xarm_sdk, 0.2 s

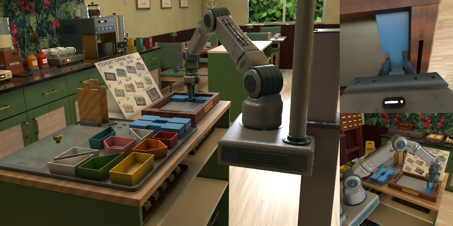R 494 -434 37, 0 1 -100, 2 -100 -1, 34. Base. Camera -136 1302 493, 38 -88 -28, -92 -39 -4
arm.set_servo_cartesian([493.6, -433.7, 37.1, -179.3, 0.1, 1.1])
arm.set_gripper_position(261)
base.move(0.0, 0.0, 0.0)

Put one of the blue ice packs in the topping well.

arm.set_servo_cartesian([493.6, -433.9, 34.6, -179.3, 0.1, 1.1])
arm.set_gripper_position(176)
base.move(-0.1, 0.0, 0.0)
